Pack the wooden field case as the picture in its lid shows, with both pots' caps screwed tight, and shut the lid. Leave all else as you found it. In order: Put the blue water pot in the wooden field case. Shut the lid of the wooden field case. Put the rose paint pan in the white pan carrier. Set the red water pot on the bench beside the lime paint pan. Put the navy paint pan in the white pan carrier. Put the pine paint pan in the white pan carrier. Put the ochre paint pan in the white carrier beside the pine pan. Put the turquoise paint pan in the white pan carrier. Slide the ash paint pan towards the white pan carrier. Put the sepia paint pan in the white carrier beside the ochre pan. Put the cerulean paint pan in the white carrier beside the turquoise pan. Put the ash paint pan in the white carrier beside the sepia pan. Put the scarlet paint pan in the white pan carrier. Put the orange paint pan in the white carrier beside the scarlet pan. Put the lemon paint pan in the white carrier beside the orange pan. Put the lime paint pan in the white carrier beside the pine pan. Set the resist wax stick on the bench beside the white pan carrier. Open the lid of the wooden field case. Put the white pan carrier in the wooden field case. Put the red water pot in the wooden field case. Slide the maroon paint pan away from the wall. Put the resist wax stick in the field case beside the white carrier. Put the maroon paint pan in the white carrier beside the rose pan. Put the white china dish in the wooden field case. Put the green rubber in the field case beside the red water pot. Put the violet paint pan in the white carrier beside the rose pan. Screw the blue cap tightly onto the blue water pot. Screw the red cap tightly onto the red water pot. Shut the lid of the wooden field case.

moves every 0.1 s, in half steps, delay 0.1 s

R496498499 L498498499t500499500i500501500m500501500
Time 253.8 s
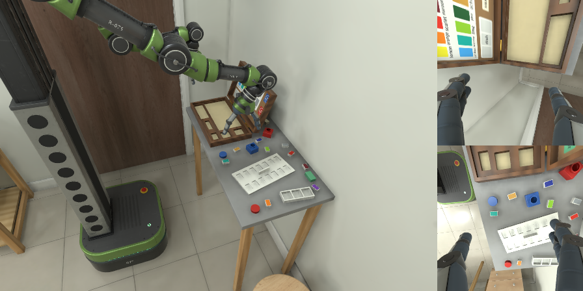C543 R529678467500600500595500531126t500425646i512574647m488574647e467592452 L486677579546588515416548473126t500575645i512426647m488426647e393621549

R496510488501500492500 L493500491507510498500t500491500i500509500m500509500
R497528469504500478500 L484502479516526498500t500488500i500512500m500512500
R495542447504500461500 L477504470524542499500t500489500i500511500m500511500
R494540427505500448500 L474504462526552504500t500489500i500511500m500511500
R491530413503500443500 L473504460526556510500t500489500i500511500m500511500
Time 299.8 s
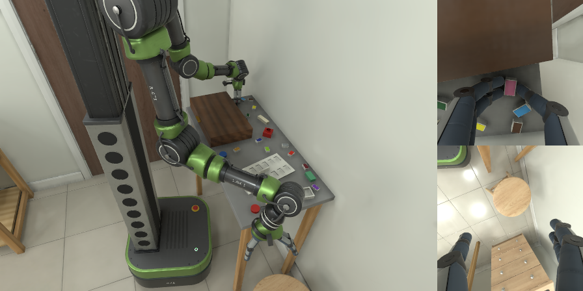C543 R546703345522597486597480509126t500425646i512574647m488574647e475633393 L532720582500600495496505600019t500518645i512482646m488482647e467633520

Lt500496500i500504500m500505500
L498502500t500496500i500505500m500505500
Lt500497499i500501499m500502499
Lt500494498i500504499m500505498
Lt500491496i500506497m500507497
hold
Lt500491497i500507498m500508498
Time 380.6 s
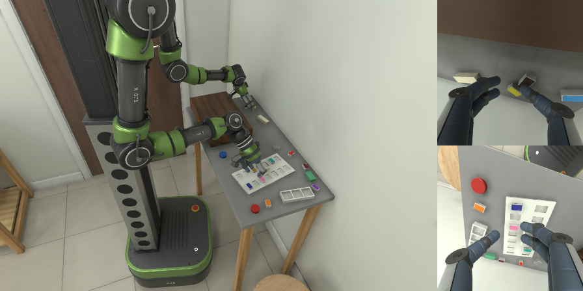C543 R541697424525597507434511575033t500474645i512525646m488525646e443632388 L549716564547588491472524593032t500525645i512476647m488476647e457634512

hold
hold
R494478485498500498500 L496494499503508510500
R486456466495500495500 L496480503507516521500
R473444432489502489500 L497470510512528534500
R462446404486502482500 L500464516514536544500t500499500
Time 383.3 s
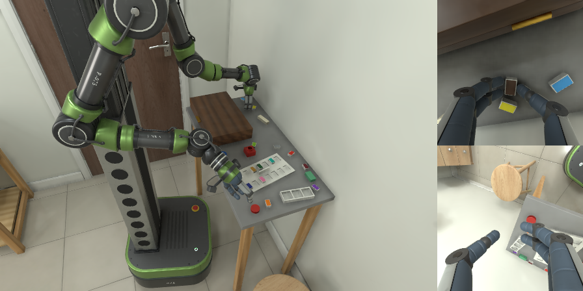C543 R527682383548587487444542571034t500474645i512525646m488525646e407617394 L547720569500600494501506600020t500518645i512482646m488482647e474632520

Lt500495499i500504499m500504499
Lt500492498i500506499m500506499
Lt500492497i500507498m500507498
hold
Lt500493497
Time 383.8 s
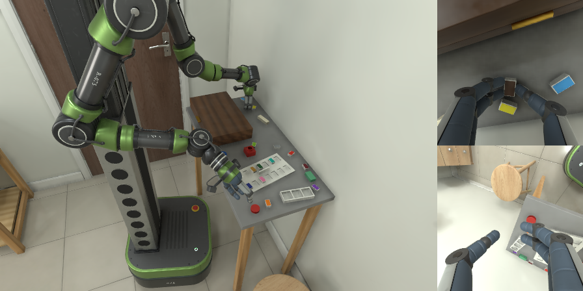C543 R526682383548587487444542571034t500474645i512525646m488525646e407617394 L547720569500600495501505600015t500516645i512484646m488484646e474632520

hold
hold
L498470498
L499440494
L497410473500506500500
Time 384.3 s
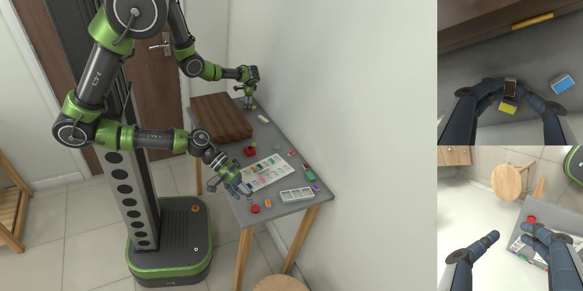C543 R527682383548587487444542571034t500474645i512525646m488525646e407617394 L547718568500600495501505600015t500516644i512484646m488484646e473632519

L495398449500512500500
L491408414500520500500
L489428388500526500500
L487454369500530500500
L488474361500532500500
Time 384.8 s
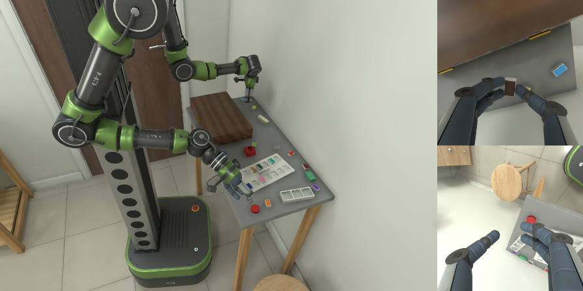C543 R526682383548587487444542571034t500474645i512525646m488525646e407617394 L546700554500600495513505599015t500516644i512484646m488484646e461634512

L489488357500532500500
L487496357500534500500
L487500355498534500500
L487502355498534502500
L489500355498534502500
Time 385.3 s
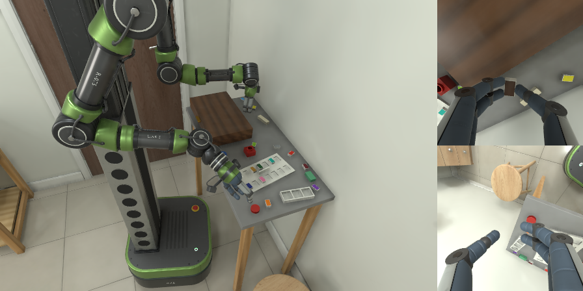C543 R526682383548587487444542571034t500474645i512525646m488525646e407617394 L543698524499600497536504593015t500516644i512484646m488484646e451634510

L489500355498534500500
L487500357498534500500
L487502357498534500500
L489502357498534502500
L489502355498534502500
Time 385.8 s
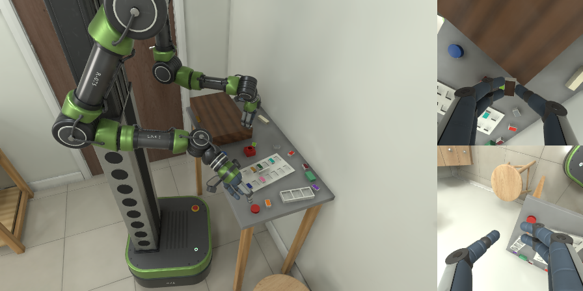C543 R526682383548587487444542571034t500474645i512525646m488525646e407617394 L541698494498600497558504582015t500516644i512484646m488484646e452634510

L489502355498532502500
L489502355498532500500
L487508357498534500500
L489516357498534502500
L490534365496532501500
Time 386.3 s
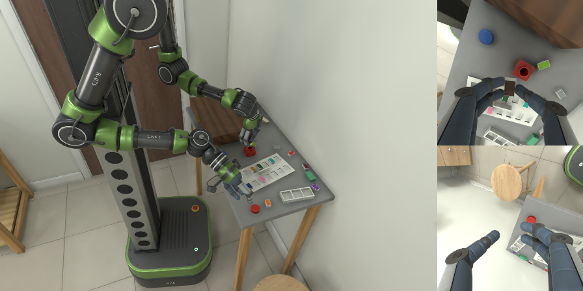C543 R526682383548587487444542571034t500474645i512525646m488525646e407617394 L539698463497600498576504565015t500516644i512484646m488484646e460634504

L490550380496528501500
L491562416498520500500
L494562451498512500500
L497546479
L499528494
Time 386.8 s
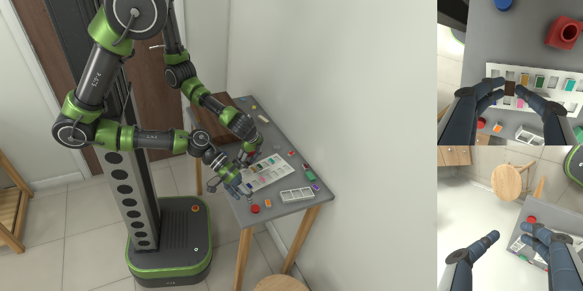C543 R526682383548587487444542571034t500474645i512525646m488525646e407617394 L537709444495600498585505552015t500516644i512484646m488484646e467632496

hold
hold
hold
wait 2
Lt500494499i500507498m500507498
hold
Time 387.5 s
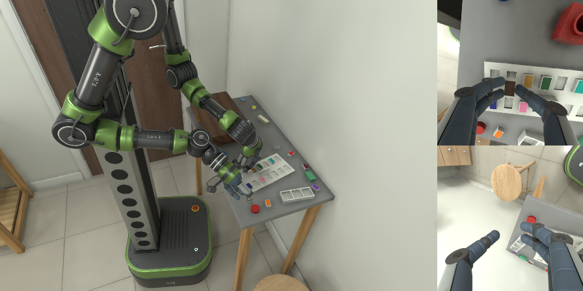C543 R526682383548587487444542571034t500474645i512525646m488525646e407617394 L538712443496600497585505552015t500516644i512484646m488484646e467632495

L498500502
hold
hold
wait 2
L499500504
hold
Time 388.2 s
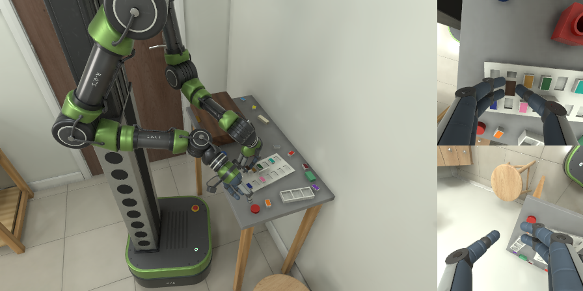C543 R526682383548587487444542571034t500474645i512525646m488525646e407617394 L537712443496600497585505552015t500517646i512485646m488485646e467632495

hold
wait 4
Lt500492497i500505498
hold
L498500500
L498508500
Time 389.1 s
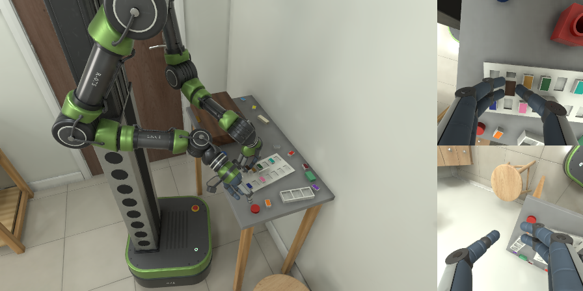C543 R526682383548587487444542571034t500474645i512525646m488525646e407617394 L537712443496600497585505552015t500516645i512484646m488485646e467632495

L498520500500502500500
L498528500
L498530500500502500500
L498524502
L498516502
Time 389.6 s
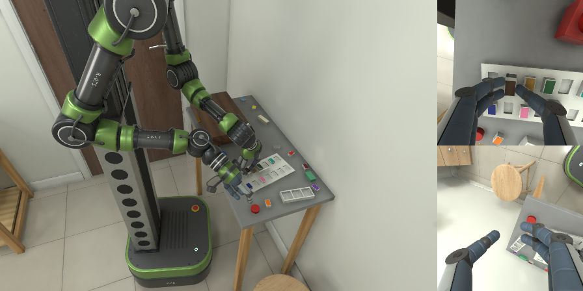C543 R526682383548587487444542571034t500474645i512525646m488525646e407617394 L537717443495600497586505551015t500516645i512484646m488485646e468632494

hold
hold
hold
Lt500494498i500505499m500505498
Lt500498499i500502499m500502499
Lt500501500i500499500m500499500
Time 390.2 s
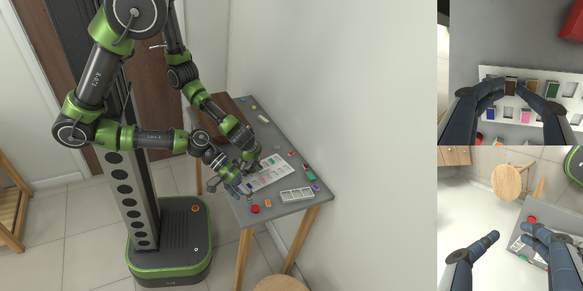C543 R526682383548587487444542571034t500474645i512525646m488525646e407617394 L537718443495600497586505551015t500516645i512484646m488484646e468632494

Lt500502500i500498500m500498500
Lt500502500i500497500m500497500
Lm500498500
Li500499500
Lt500502500i500501500
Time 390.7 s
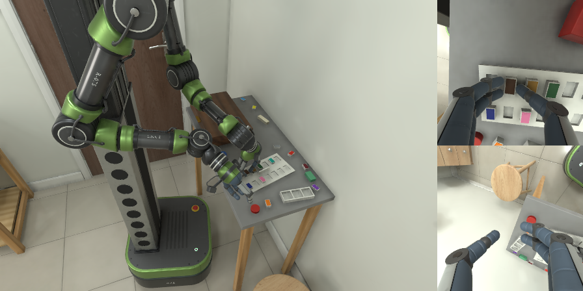C543 R526682383548587487444542571034t500474645i512525646m488525646e407617394 L537718443495600497586505551020t500518645i512481646m488481646e468632494

L498500502
hold
hold
hold
L503476508500496500500t500502500
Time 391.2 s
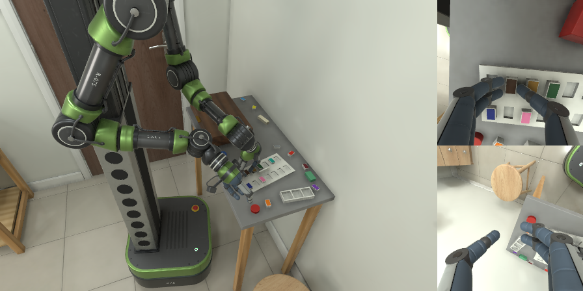C543 R526682383548587487444542571034t500474645i512525646m488525646e407617394 L537718443495600497586505551020t500519645i512482646m488481646e468632494

L512454520500488500500
L528438546500468500500
L545438573500450500500i500499500
L560444595500436500500
L567450606502430498500m500499500
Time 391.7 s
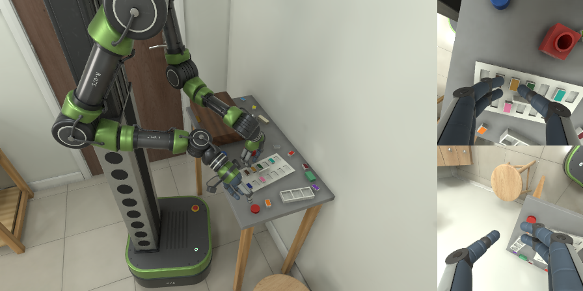C543 R526682383548587487444542571034t500474645i512525646m488525646e407617394 L544707454496600496571506570023t500521645i512482646m488481646e468632497

L568456608502428498500
L568458608502428500500t500504500i500495500m500495500
L566462608500428500500
L563464601500432500500
L551470583502444500500
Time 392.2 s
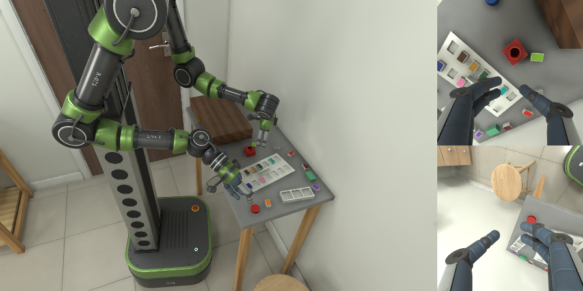C543 R527682383548587487444542571034t500474645i512525646m488525646e407617394 L558699476499600494526506596031t500525645i512477646m488477647e477631498

R498498502 L538476562502458500500
L520486535502476500500
hold
L499498504
hold
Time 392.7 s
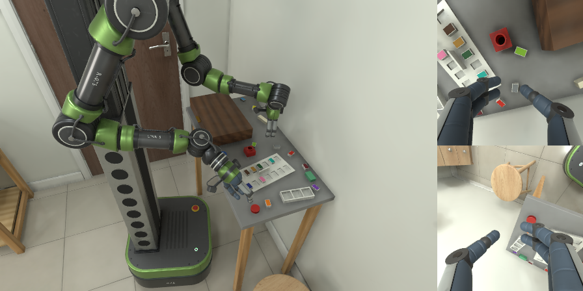C543 R527682383548587487444542571034t500474645i512525646m488525646e407617393 L564696484500600495507505600032t500525645i512476646m488476647e482629499

hold
hold
R498504500 L500504500
R498516500e500518500 L498516500e500518500
R498534500e500536500 L498534502e500536500
R498552502e500550498 L498552502e500550500
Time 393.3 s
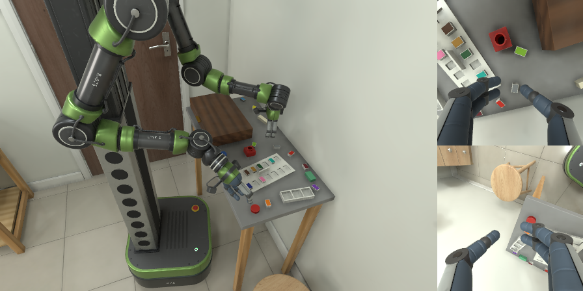C543 R526684383548587487444542571034t500474645i512525646m488525646e407619394 L564699484500600495507505600032t500525645i512476646m488476647e482631499

R498558502e502554498 L498560502e502552500
R498558502e502554500 L498558500e502552500
R500548500e500552500 L498548500e500552500
R498530500e498542500 L498530500e500544500
hold
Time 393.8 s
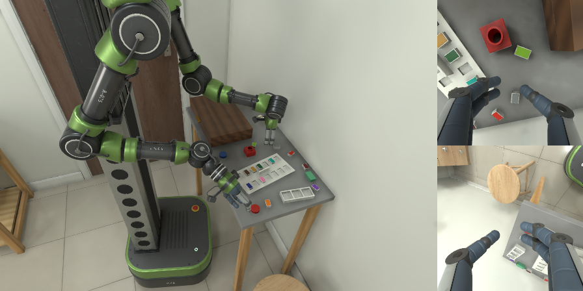C543 R527696383548587487444542571034t500474645i512525646m488525646e407630394 L564710484500600495507505600032t500525645i512476646m488476647e482642499

hold
R498500502
hold
hold
L496482518500502500500i500499500m500499500
L491466539500506500500
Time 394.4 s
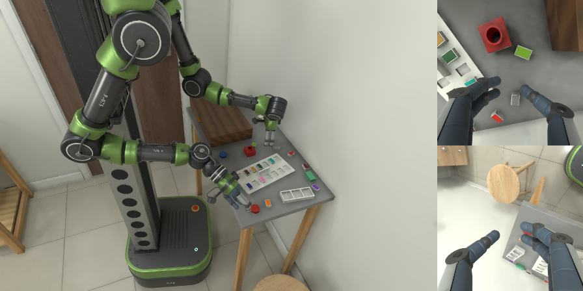C543 R527696383548587487444542571034t500474645i512525646m488525646e407631393 L564710484500600495507505600032t500525645i512476646m488476647e482644499

L484462575500510500500
L476468604500514500500
L474478622500516500500
L473486630500518500500
L472494632500518500500
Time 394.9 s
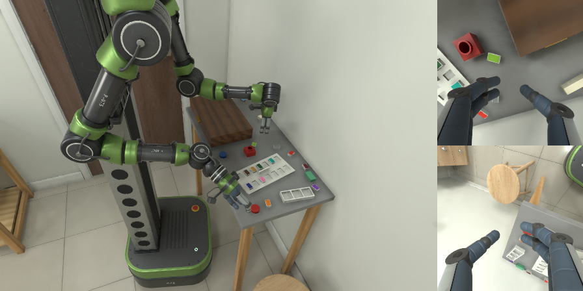C543 R526696383548587487444542571034t500474645i512525646m488525646e407631393 L560704505499600494517506598033t500525645i512476646m488475647e472647506

L472498632502518500500
L472500632502518500500
L473500630502518500500
L473498630502518500500
L471498629502518500500
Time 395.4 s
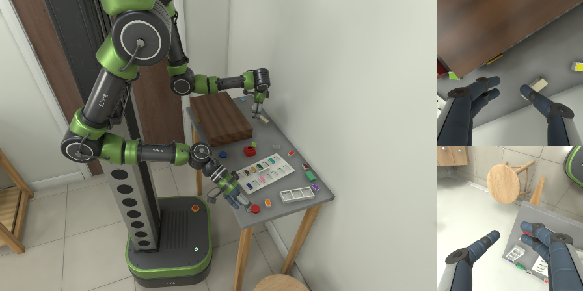C543 R526696383548587487444542571034t500474645i512525646m488525646e407631393 L554703533497600494530506595033t500525645i512476646m488475647e464648511

L472498632502518498500
L472500632502518498500
L472500632502518500500
L473500630502518500500
L473502630502518500500
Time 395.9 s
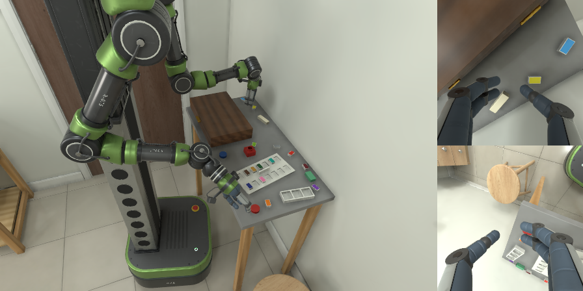C543 R526696383548587487444542571034t500474645i512525646m488525646e407631393 L548703561497600495543506590033t500525645i512476646m488475647e463648514

L473504630502518500500
L473510626502518500500
L474518618502516500500
L480528586502512498500
L489534551
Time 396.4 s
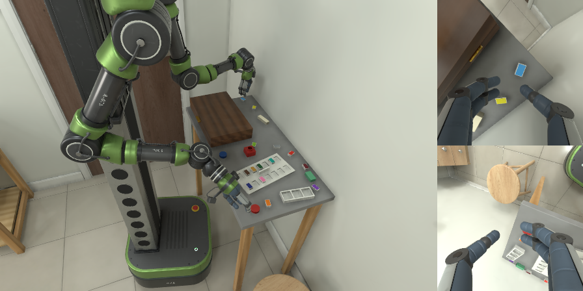C543 R526696383548587487444542571034t500474645i512525646m488525646e407631393 L543707587496600496554506584033t500525645i512476646m488475647e468647521

L493530519
R498500498 L497518506
L498508500500500500500
hold
hold
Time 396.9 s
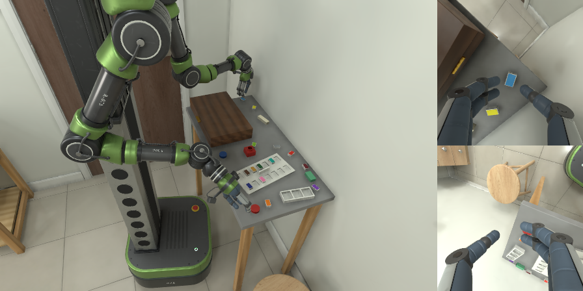C543 R526696383548587487444542571034t500474645i512525646m488525646e407631393 L543711589496600496555506584033t500525645i512476646m488475647e469647522

hold
hold
hold
L501498496
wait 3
L498498500
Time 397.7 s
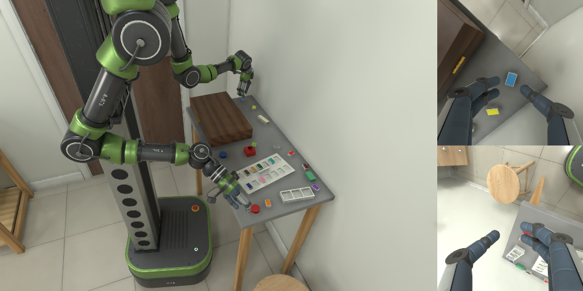C543 R526696383548587487444542571034t500474645i512525646m488525646e407631393 L543711589496600496554506584033t500525645i512476646m488475647e469647522

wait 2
L496516497
L496532497
L496546497
L498544500t500496500i500503500m500504500
L498534500t500489500i500511500m500512500
L498522500i500511500
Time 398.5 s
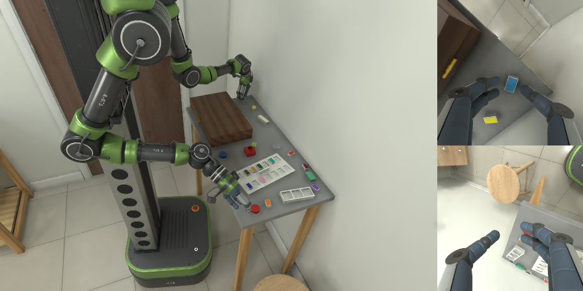C543 R526696383548587487444542571034t500474645i512525646m488525646e407631393 L543718589496600496554506584029t500523645i512477646m488477647e469647523

Lt500498499i500502499m500502499
L498504498t500496498i500503499m500503498
Lt500493497i500505498m500506497
hold
Lm500505499
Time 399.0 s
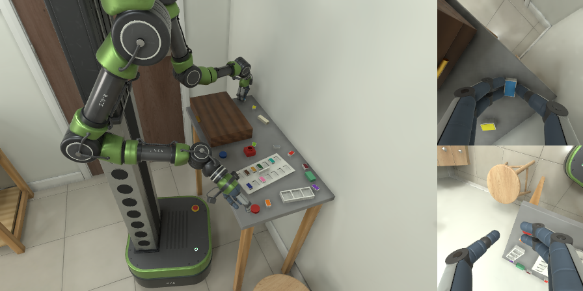C543 R526696383548587487444542571034t500474645i512525646m488525646e407631393 L543720589496600496554506584015t500516644i512484646m488484646e470646523

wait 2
L502476488500502500500
L505454474
L516444440502504500500
L525450404502506500500
L531466375500508500500
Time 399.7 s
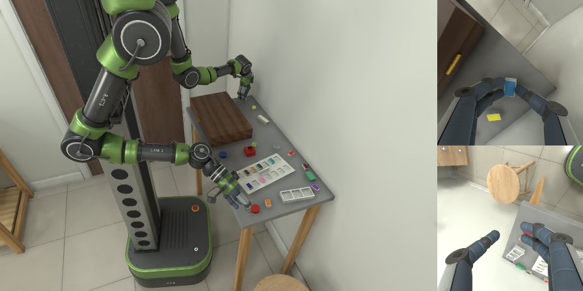C543 R526696383548587487444542571034t500474645i512525646m488525646e407631393 L544714583496600496556505583015t500516644i512484646m488484646e467647519

L532480365500508500500
L532490363498508500500
L532496363498508500500
L534498363498508500500
L534498363498508500500
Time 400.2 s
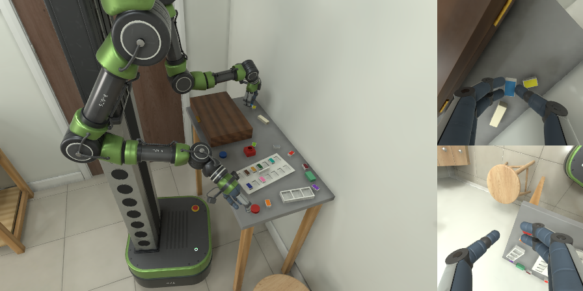C543 R526696383548587487444542571034t500474645i512525646m488525646e407631393 L552710554496600497561505579015t500516644i512484646m488484646e462648513

L534498363498508500500
L532498363498508500500
L532498363498508500500
L535500361498508500500
L534500363500508500500
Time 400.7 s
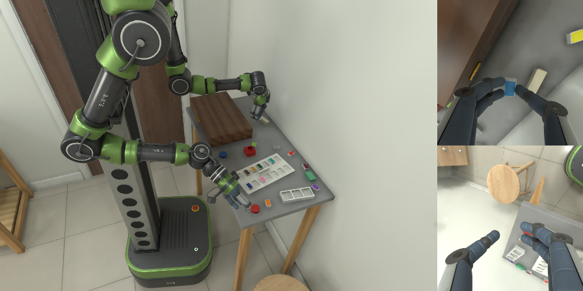C543 R526696383548587487444542571034t500474645i512525646m488525646e407631393 L559710525495600497565505576015t500516644i512484646m488484646e464648510

L534498363500508500500
L534498363498508500500i500506498
L534498363498508500500
L534498363498508500500
L532498363498508500500
